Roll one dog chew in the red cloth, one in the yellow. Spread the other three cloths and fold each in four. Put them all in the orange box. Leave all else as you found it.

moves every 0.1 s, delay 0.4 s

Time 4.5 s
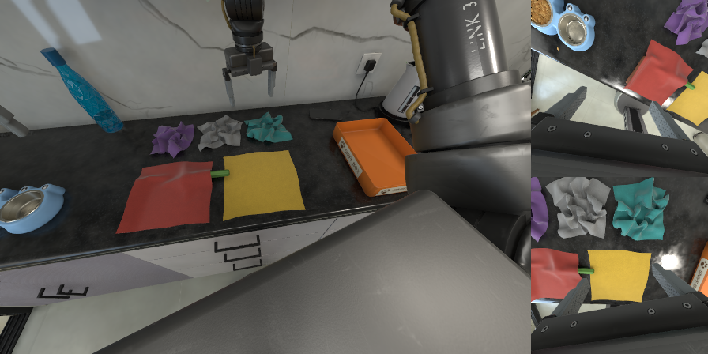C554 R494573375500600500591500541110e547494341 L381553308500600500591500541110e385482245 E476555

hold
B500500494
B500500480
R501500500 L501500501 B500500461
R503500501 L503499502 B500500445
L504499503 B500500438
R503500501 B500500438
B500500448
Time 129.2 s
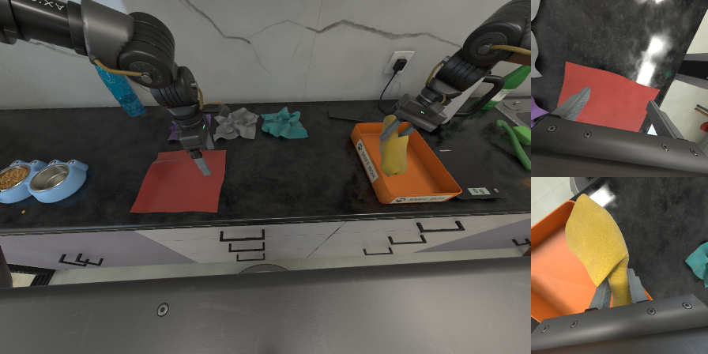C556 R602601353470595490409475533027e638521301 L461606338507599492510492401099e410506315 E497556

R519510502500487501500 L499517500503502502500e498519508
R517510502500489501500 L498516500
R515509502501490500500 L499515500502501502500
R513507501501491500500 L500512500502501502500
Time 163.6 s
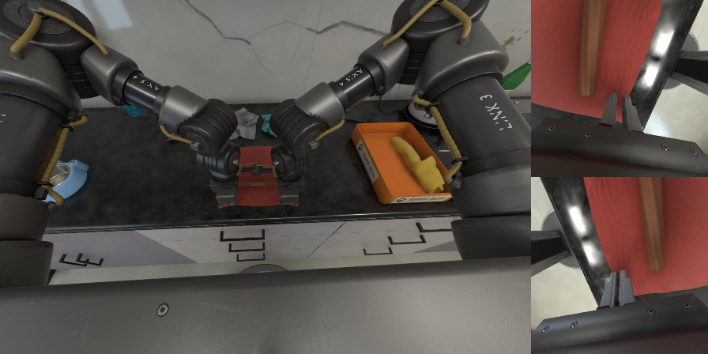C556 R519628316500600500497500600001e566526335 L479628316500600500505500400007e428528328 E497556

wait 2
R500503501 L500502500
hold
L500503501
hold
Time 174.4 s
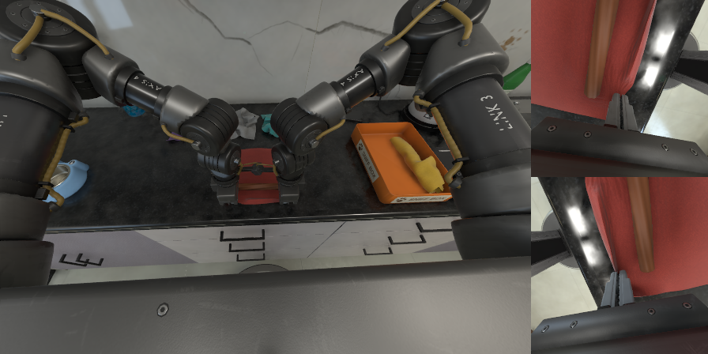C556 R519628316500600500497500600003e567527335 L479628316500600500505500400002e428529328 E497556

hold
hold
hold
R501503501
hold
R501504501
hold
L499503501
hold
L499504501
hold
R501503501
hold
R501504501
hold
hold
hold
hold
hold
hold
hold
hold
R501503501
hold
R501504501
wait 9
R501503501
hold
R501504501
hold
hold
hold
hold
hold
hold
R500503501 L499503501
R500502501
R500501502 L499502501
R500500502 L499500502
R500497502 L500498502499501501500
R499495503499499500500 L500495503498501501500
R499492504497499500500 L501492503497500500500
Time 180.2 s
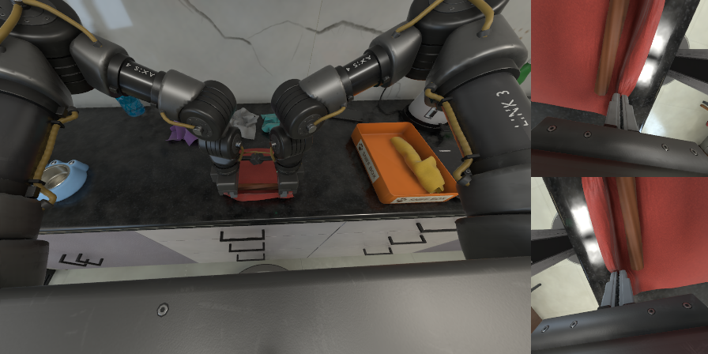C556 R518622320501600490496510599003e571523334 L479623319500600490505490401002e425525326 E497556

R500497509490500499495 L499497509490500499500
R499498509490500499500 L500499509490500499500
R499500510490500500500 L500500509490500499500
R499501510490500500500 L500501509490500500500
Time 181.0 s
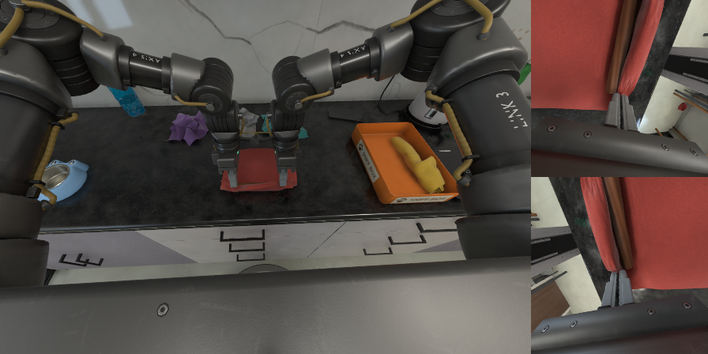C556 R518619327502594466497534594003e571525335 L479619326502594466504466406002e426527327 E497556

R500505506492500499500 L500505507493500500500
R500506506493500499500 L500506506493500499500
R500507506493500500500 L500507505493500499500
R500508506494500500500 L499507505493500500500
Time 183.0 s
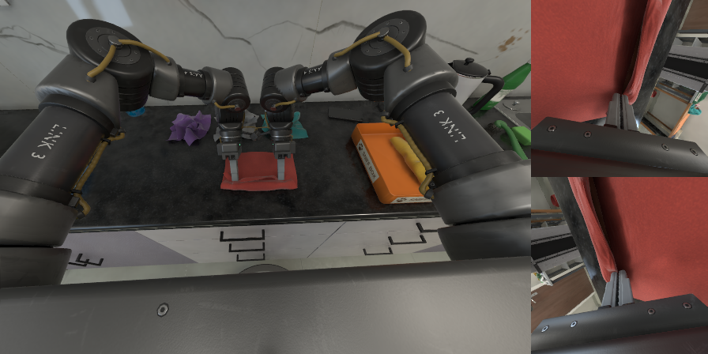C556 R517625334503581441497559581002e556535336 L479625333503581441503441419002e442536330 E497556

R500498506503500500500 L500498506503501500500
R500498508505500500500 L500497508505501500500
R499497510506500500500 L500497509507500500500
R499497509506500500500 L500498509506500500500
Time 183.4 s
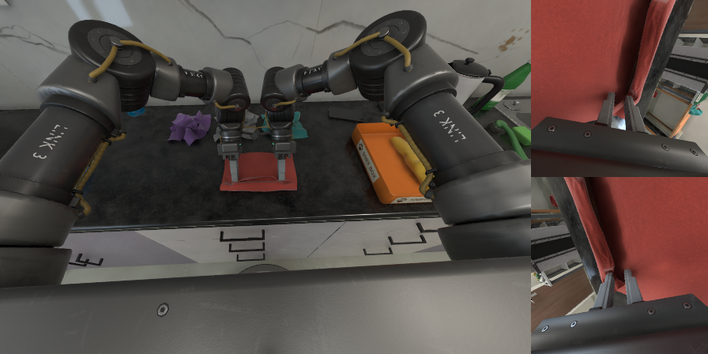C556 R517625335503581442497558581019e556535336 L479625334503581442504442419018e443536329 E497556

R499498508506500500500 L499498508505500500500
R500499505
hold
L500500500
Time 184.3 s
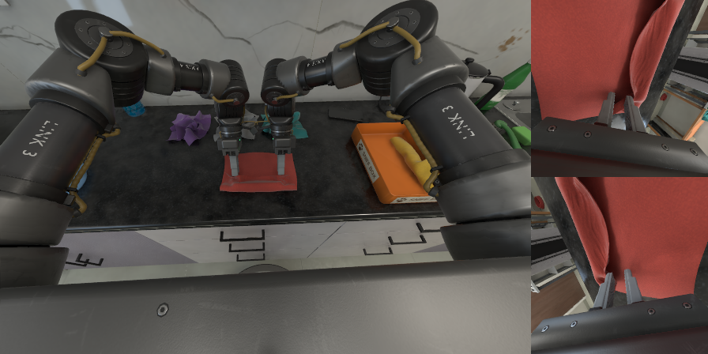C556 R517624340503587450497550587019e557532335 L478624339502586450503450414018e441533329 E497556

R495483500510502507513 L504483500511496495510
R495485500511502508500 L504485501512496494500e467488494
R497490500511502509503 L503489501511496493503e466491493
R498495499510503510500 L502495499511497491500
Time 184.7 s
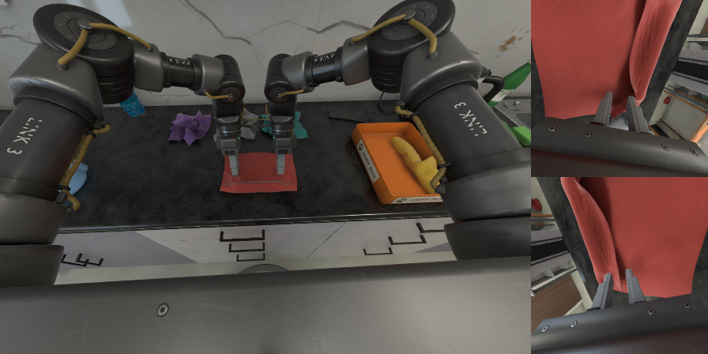C556 R516621340498590456496544590031e564529335 L479621339506590457504456410031e434530328 E497556

R500498497509503512500 L501498496511498489503
R501500493509502514500 L500500492511498487500
R501501489510502516504 L500501489511498485500
R501501487510502517500 L500501487511498484500
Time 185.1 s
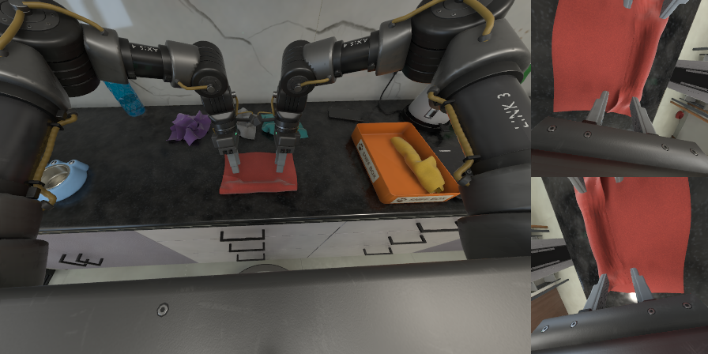C556 R515616340486594470495529595039e577525334 L481616340516595472505471405038e420527326 E497556

R501501486509503518500 L500500486511498483503
R501500486508502517500 L500500486510498484500
R502501487508502516503 L500501486509498485500
R501500489507502513500 L500501487508498487500
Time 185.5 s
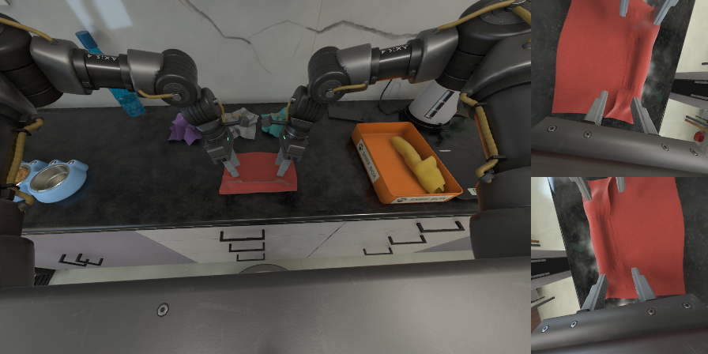C556 R515616337466593483493515599043e595530332 L481616336535593487504485401041e402531321 E497556

R501500491505502510500 L500500490506498490500
R500500495503501506500 L500500494504499494500
hold
R500500500
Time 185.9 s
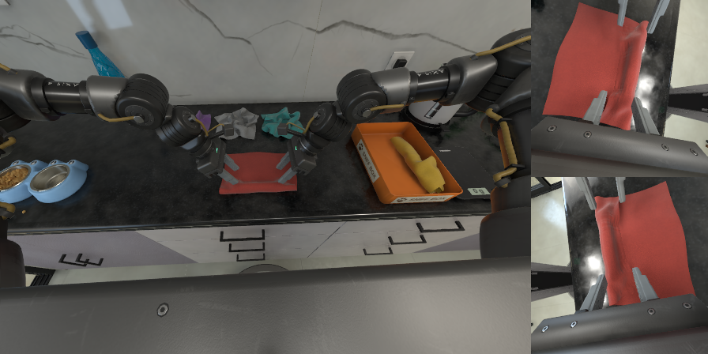C556 R515616332447585494494503600046e611538327 L481616331553585500505497400044e387540314 E497556

hold
hold
R498504496502500497500 L502503496502500503500
R497507492505500495497e485493507 L504507493504500506500e514493509
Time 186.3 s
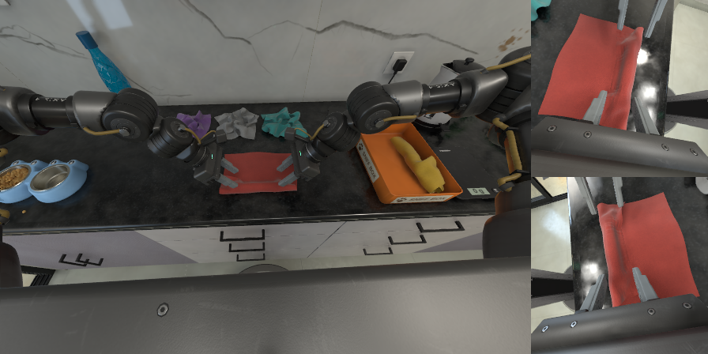C556 R515616330443582497495500600046e614540326 L481616329557582504506500400044e383542312 E497556

R495510491506500494500 L506510492505501507500e519493512
R495510493505500495500 L506511493504500506500
R494511496503500496500 L507511495
R494511498 L507511498
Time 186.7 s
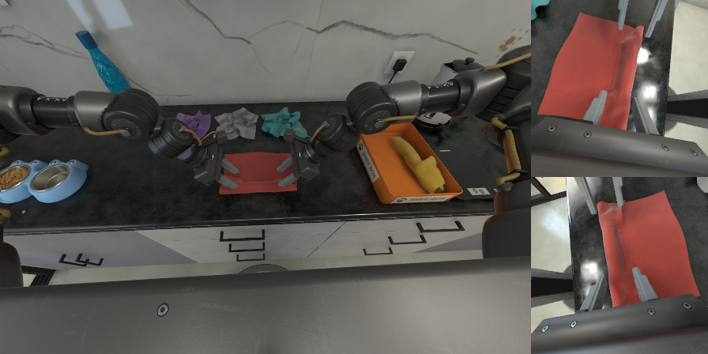C556 R515618329445584499495497600046e612539327 L482617328554584505505503400044e385541314 E497556

R493511499 L506512501
R493511500 L506511501
R494511500 L506510500
R495508500 L505508500
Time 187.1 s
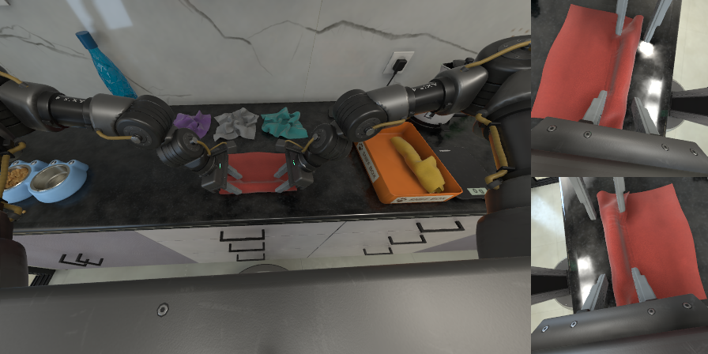C556 R513622327450586503495493600043e605540330 L484622326550586508505507400044e391542317 E497556

R497505500 L503505500
hold
R500500500 L500500500
hold
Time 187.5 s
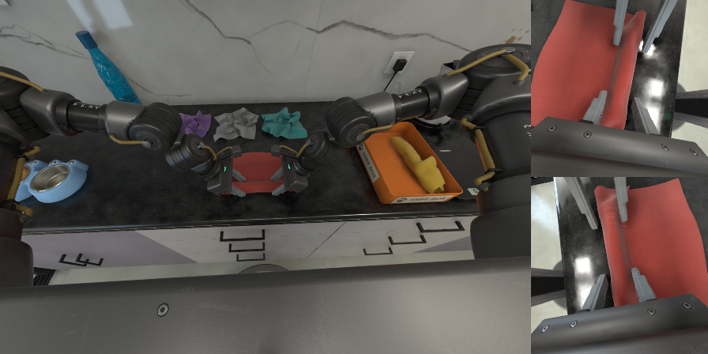C556 R510626327450586503495493600043e603543331 L486626326550586508505507400044e393545319 E497556

hold
R500500500500500500496 L500500500500500500496
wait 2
R500500499500500500496 L500500500500500500496
R500500499500500500496
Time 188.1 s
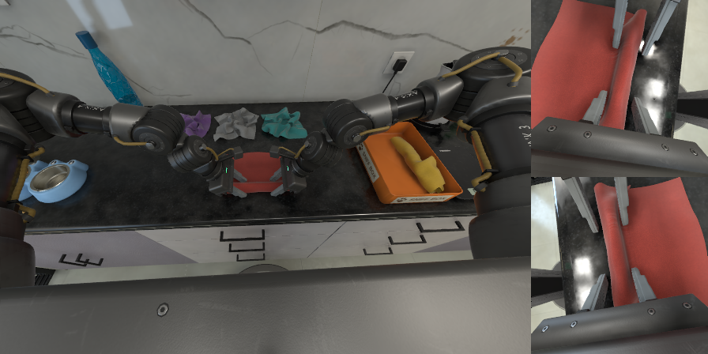C556 R510626327450586504495493600043e602543331 L487626326550586508505507400044e394546319 E497556

L500500500500500500497
R500500500500500500497
L500500500500500500496
R500500500500500500496
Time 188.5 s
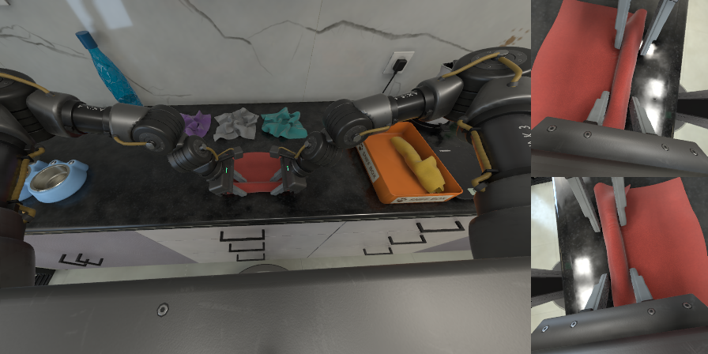C556 R510626327450586504495493600035e602544332 L487626326550586508505507400037e394546319 E497556

L500500500500500500496
R500500500500500500496
L500500500500500500496
hold
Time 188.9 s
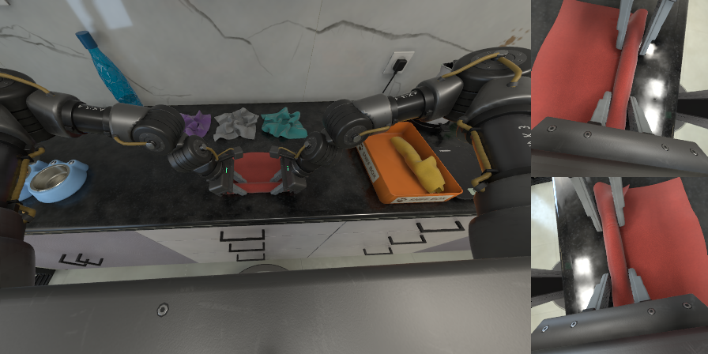C556 R510626327450586504495493600028e602544332 L487626326550586508505507400030e394546319 E497556

R501500500500500500496 L500500500500500500496
hold
hold
hold
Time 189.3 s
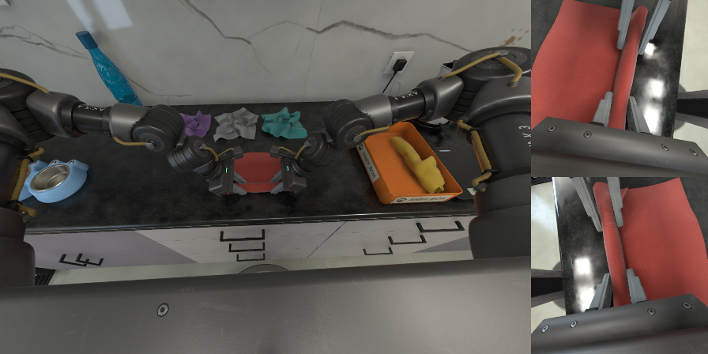C556 R510626327450586504495493600026e602543332 L487626326550586508505507400026e394546319 E497556

R500499500496499500500 L499499501497500501500
R499498501492499500500 L499497501493499501500
R500496501489500499500 L500495502490499500500
R500495500488500499500 L500495502488499499500
R500494500486500499500 L500495501487500499500
R499495500485500500500 L499495501486500499500
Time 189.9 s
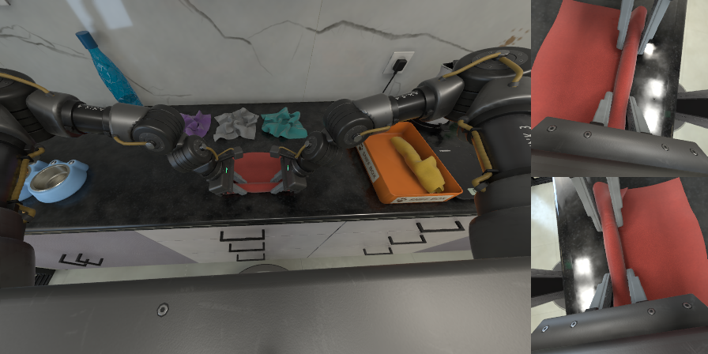C556 R510626327450586501495496600026e603543331 L487626326549587506504504400026e394545319 E497556

R500495501484500500500e497498501 L500495501484500499500
R500495501483500500500 L500495502483499499500
R500494501482499499500 L500495502482499500500
R500495500482499499500 L500495501482500500500e511500506
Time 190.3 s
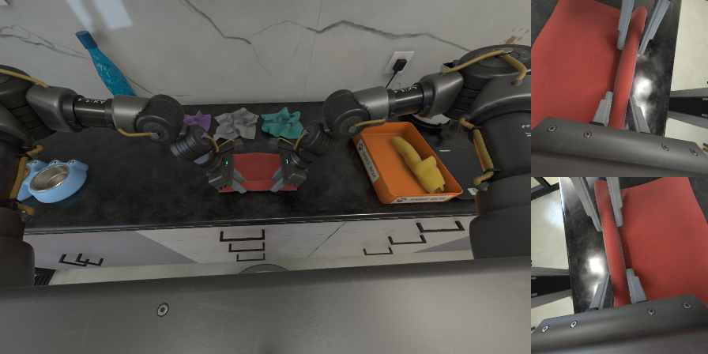C556 R510624328451586487495513599026e602543332 L487624327550586492505488401026e394544319 E497556

R500495500482499499500 L500495501482500499500e512500505
R500495500481500499500 L500495501482500499500
R500495501481500499500 L500496501482499499500
R500494501482500500500 L500496501482499500500
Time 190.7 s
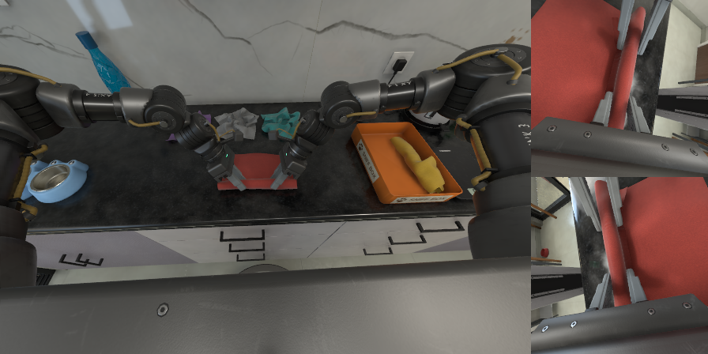C556 R510622328452581467495535594026e599543332 L486622327551581472505465406026e397545321 E497556

R500495501482499500500 L500496501482500500500
R500495500482499499500 L500495502483500499500
R500495501483499499500 L500496501484500499500
R500496500485500499500 L500497501485500499500
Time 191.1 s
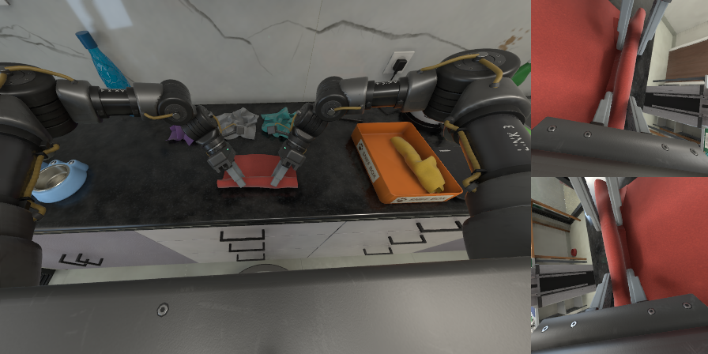C556 R510620328453571448496557582026e595546334 L486620327552571453504443418026e402547323 E497556

R499496500486500500500 L500497501486500500500
R500497500487500500500 L500497501487500500500
R500497501488500500500 L500497500488500500500
R500498500490500500500 L500499500490500500500
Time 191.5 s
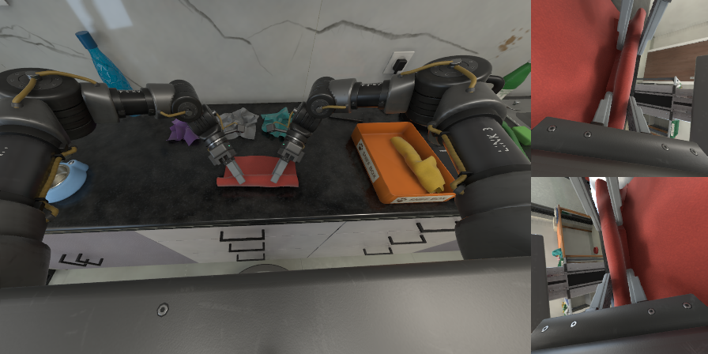C556 R510619329454558433496575566026e589549336 L486618328553558438503426433026e408550325 E497556

R500498500494500500500 L500499500494500500500
hold
hold
hold
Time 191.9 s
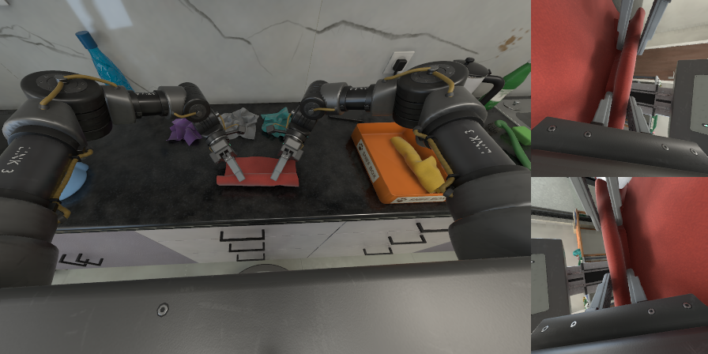C556 R510618329454546424497585553026e583552336 L486617328554546429503415447026e414552327 E497556

hold
R500497499499500500500 L500497500499500500500
R500493499497499500500 L500494499497499500500
R500490498496499500500 L500491498496499500500
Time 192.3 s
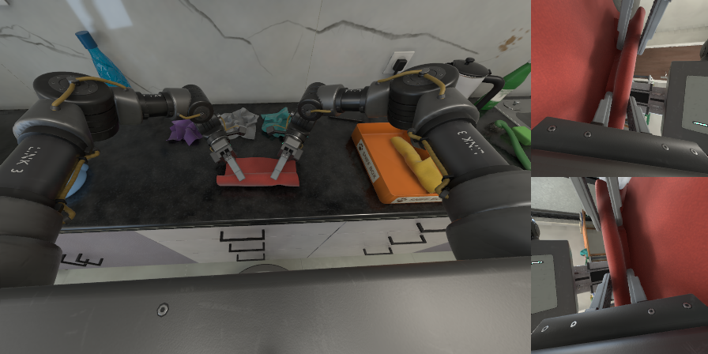C556 R510617329454543422497587550026e583552337 L486617328553543428503413450026e415552328 E497556

R499489498495500500500 L500490498495500500500
R499489497495500500500 L500490498495500500500
R501490498495500500500 L501491498496500500500
R501492498496500500500 L501493498497500500500
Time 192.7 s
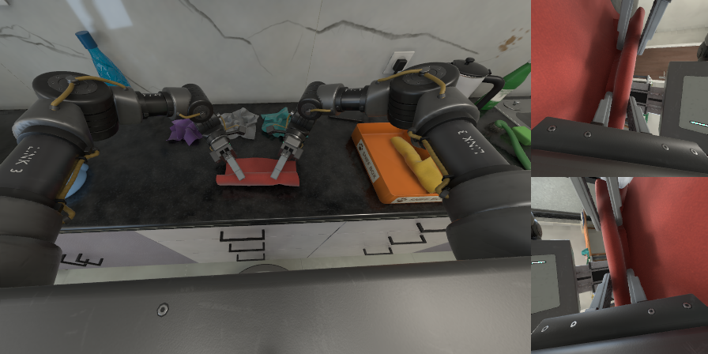C556 R510615329455541421497588547026e582552337 L486615328554541427503412453026e415552327 E497556

R500494499 L500495499497500500500
R499497500 L500498501
R500500503 L500501503500500501500
R500503506 L500504506
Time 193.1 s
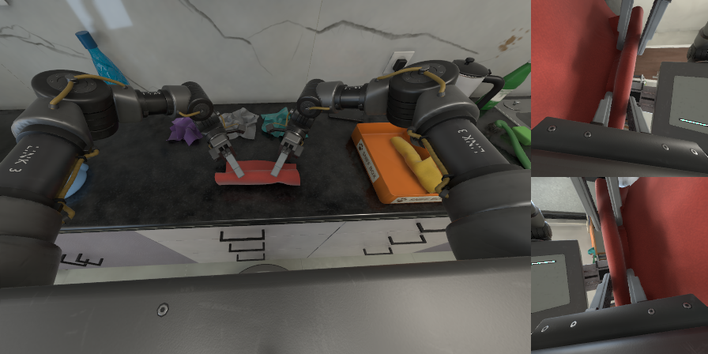C556 R510612328455536419498591542026e582551337 L486612327554537424502409458026e415551328 E497556

R499505509501500501500 L500506508502500501500
R499506510502499500500 L500507511
R499507512503500500500 L500508512503499500500
R499508512503500500500 L500509512503499500500
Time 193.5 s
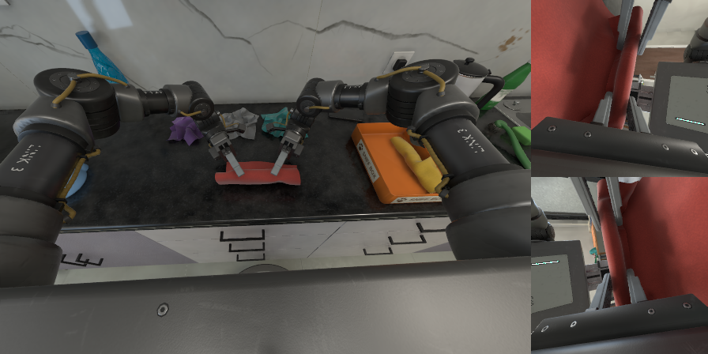C556 R510612329454536419498591541026e580551337 L486612328554536424502409459026e417551328 E497556

R499508512503500501500 L499509512503500501500
R499508511503500501500 L499508512503500501500
R499508510503500501500 L500508511504500501500
R499507508503500501500 L500508508504500501500
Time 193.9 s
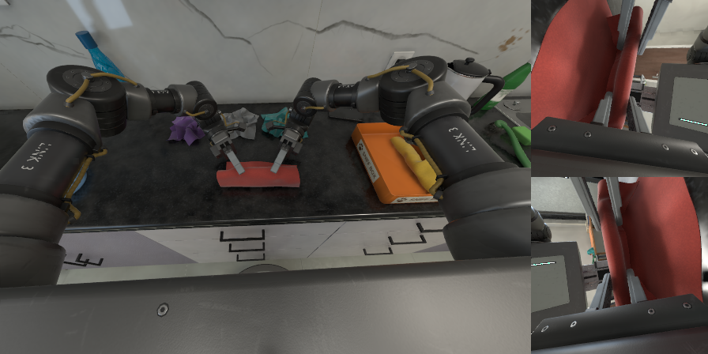C556 R510615334455538420498590544026e576550337 L486615333554538425502410456026e421550329 E497556

R499507506504500500500 L500508506504500501500
R499507505504500500500 L500508506505499500500
R499507505505500501500 L500508506505499500500
R499506504504500501500 L500506505504500500500
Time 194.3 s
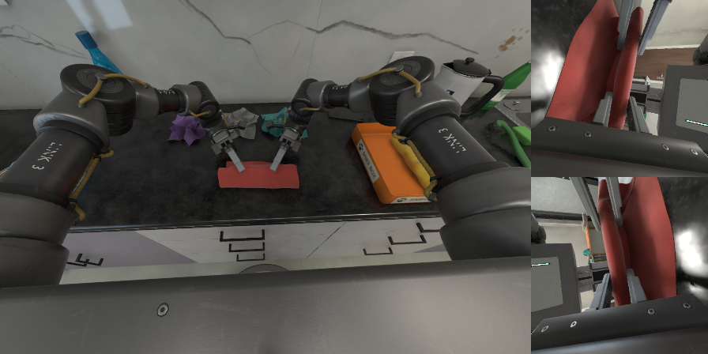C556 R509618338454541421497588548026e572551338 L486618337553542426503412452026e426550330 E497556

R500504503504500501500 L500505504504500501500
R500502501
hold
hold
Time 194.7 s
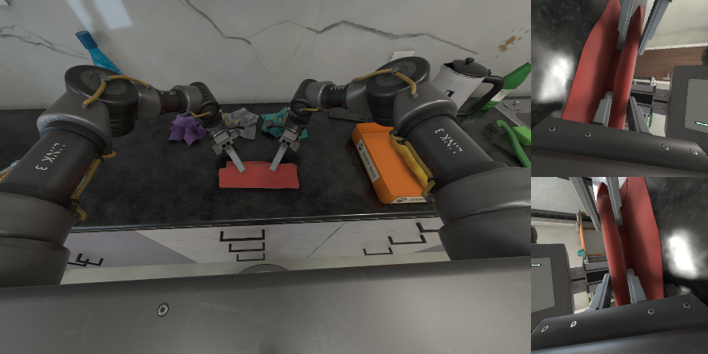C556 R509621340454546424497585553026e571551338 L486621339554546429503415447026e427551330 E497556

hold
hold
hold
R500499496499500500500 L501500497
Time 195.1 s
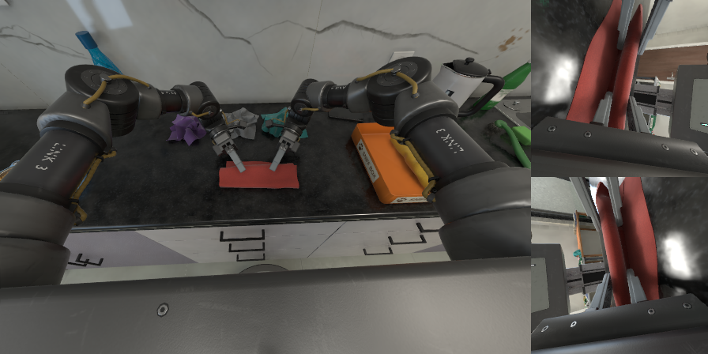C556 R509621341454548425497584555026e572551338 L486621340553547430503416446026e426551330 E497556

R500499493498500500500 L501500494499499500500
R500499490 L501499491498499500500
R500498489497500501500 L501499490497500500500
R500498488497500501500 L501499489497500500500
R500498488496500501500 L501499489497500500500
R500498488 L501499489497499500500
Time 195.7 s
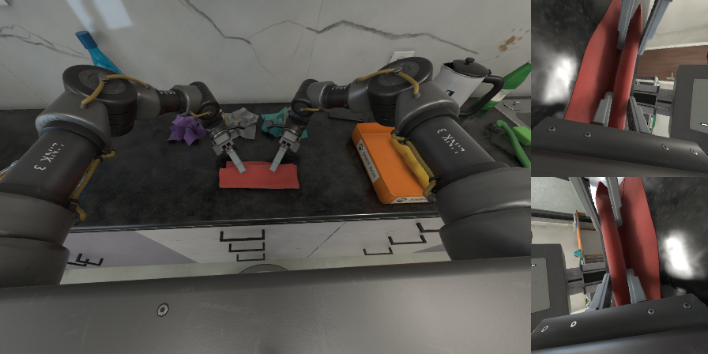C556 R509621339454547424498584554026e573551338 L486621338554547430503416446026e424551329 E497556

R500498488496500500500 L501499489497499500500
R500497488496500500500 L501499488497499500500
R500497488495500501500 L501498489496500500500
R500497488495500501500 L501498489495500500500
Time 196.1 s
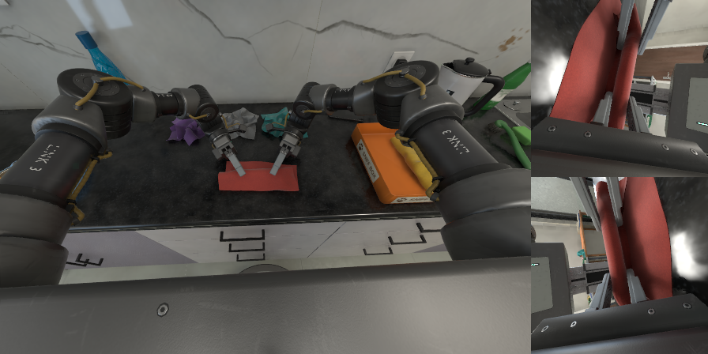C556 R509621335454544423498586550026e576553337 L486621334554544428503414450026e422552329 E497556

R501497488494499501500 L502497489495500500500
R501496488494499500500 L502497489495499500500
R500496489495500500500 L501498489495499500500
R499497491496500500500 L500498491495499500500
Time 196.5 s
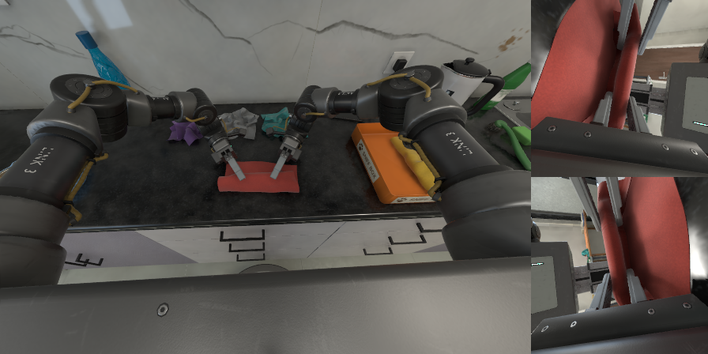C556 R510620330454540421498589546026e579555337 L486620330554540426502411454026e419554328 E497556

R500498493496500501500 L501499493496500500500
R500498495 L501499496
hold
hold
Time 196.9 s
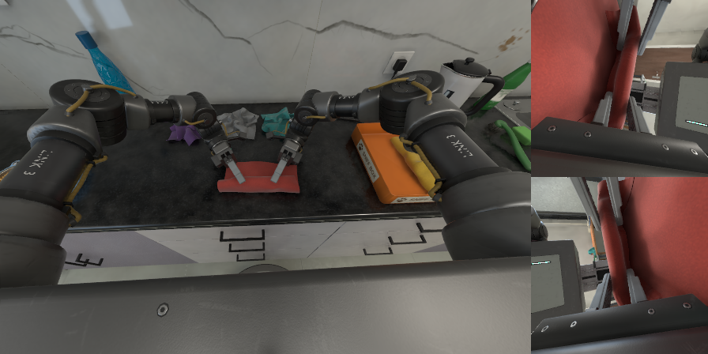C556 R510619326454535418498592540026e581557337 L487619325554535424502408460026e417557328 E497556

hold
R499494504499500500500 L500495503498500501500
R499488507497500500500 L500490506497500501500
R499484511495500500500 L500486509495500500500
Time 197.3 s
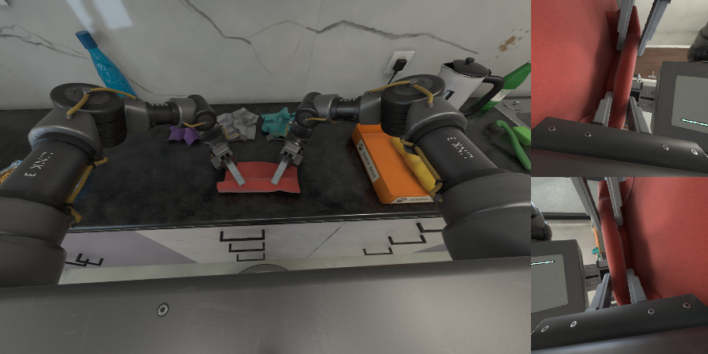C556 R510618325454532417498593537026e581557336 L487618324554532422502407463026e417557327 E497556

R499484512494500501500 L500485511494500500500
R499483513493500501500 L500485513493500500500
R499483514492500500500 L500484514492500500500
R499483515492500500500 L500484515492500500500
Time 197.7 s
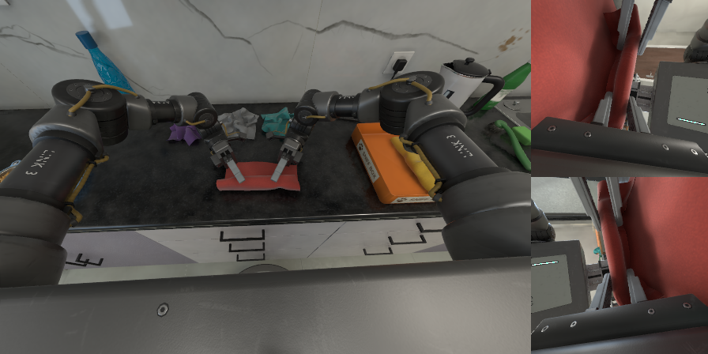C556 R510615327454530416499594534026e579555337 L487615326554529421502406466026e419555328 E497556

R499484515492500500500e485496501 L499484515492500500500
R499484515492500500500 L499485515492499500500e512499502
R499485515492500500500 L500486515492499500500e507503501
R499486513492500500500e493506500 L499487514492500500500e502505500
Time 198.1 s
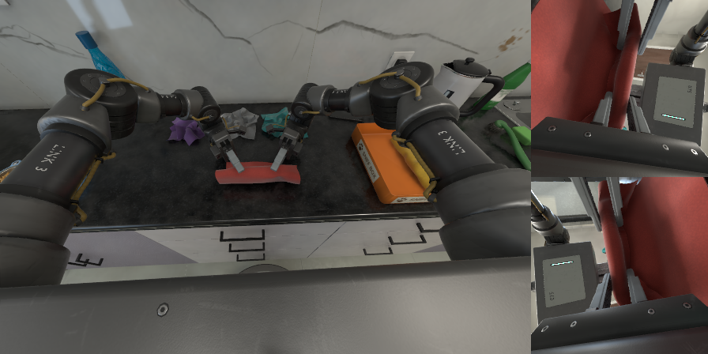C556 R510609333455521414499597525026e571552338 L486609331554521419501403476026e427552330 E497556

R499488512493500501500e499508499 L499488513493500501500e502506499
R499489511494500501500e500508500 L500490511494500501500e502507500
R500491509495500500500 L500492508495500500500
R500494505496500500500 L500496504
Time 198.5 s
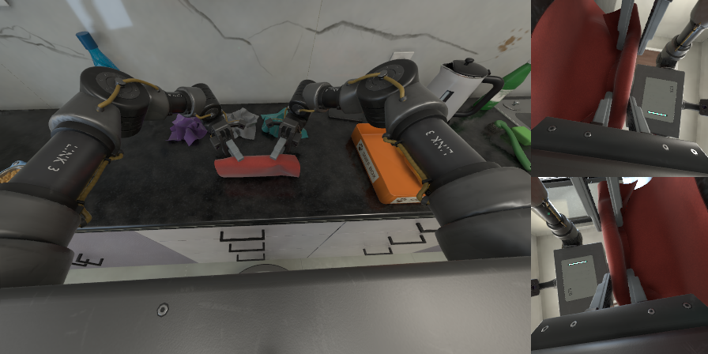C556 R509603338455513412500599514026e566552338 L486604337554512417500401486026e431552330 E497556

hold
L500500500
hold
hold
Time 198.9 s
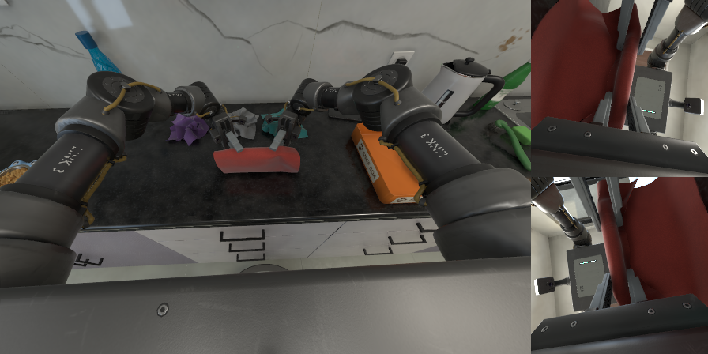C556 R509600342455507411500600507026e565554337 L486600341554506416500400492026e431554330 E497556

hold
hold
hold
hold
hold
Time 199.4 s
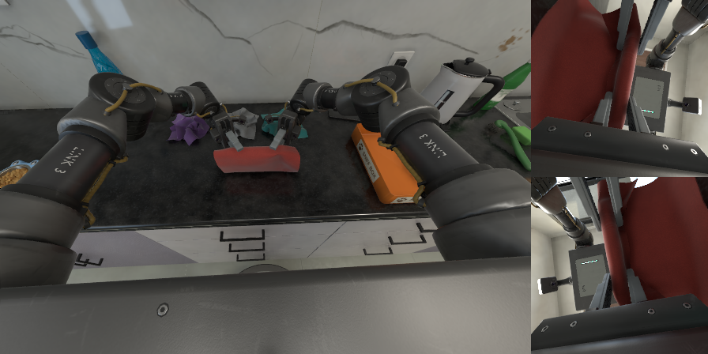C556 R509600342455506411500600507026e565555337 L486600341554506416500400493026e432554330 E497556

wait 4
L500500500499500501516
L500500500499500501522e497502499
Le495502499
hold
L500500500
hold
hold
L500500500
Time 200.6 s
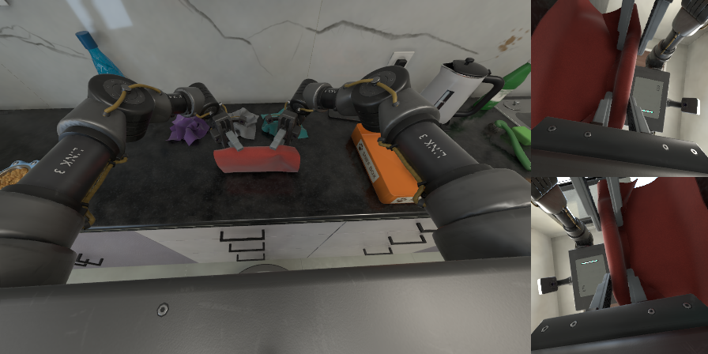C556 R509600342455506411500600507026e565555337 L486600341554506416500400494026e430555330 E497556

L496499503501500500500
L492499506502500500500e495499501
L486498508503500500500e489498500
L483498507505500501503e482495498
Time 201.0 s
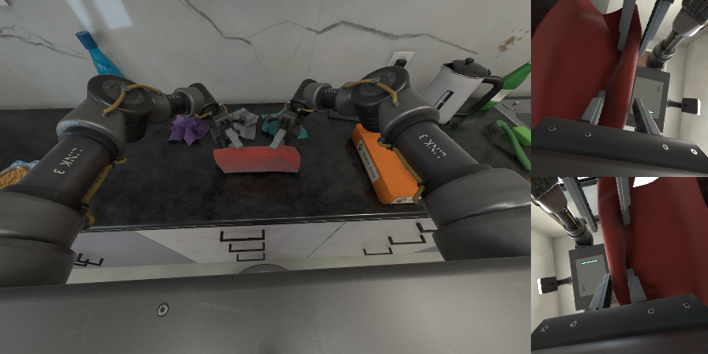C556 R509600342455506411499600507026e565555337 L486600341554506416501400494048e431555330 E497556

L486497505508499501500e479489497
L494497502510498500500e480486497
L498497501511497500500
L500497501512497500500
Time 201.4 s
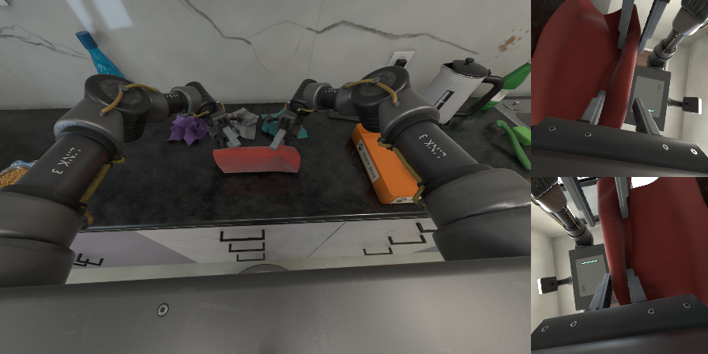C556 R509600342455506411499600507026e565555337 L482600343554508416501400491048e427554330 E497556

L499497501513497500500
L499497501514498500500
L498497500514498500500
L498497500515497499500
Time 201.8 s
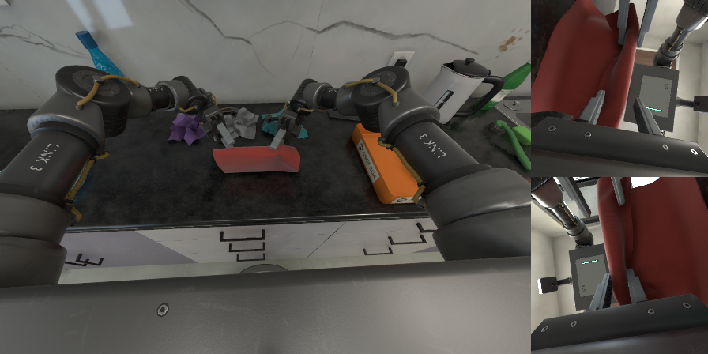C556 R509600342455506411499600507026e565555337 L480599345556520420502403477051e420548329 E497556

L499497500515497499500
L498496500515497499500
L499496499516497499500
L499496499517497499500
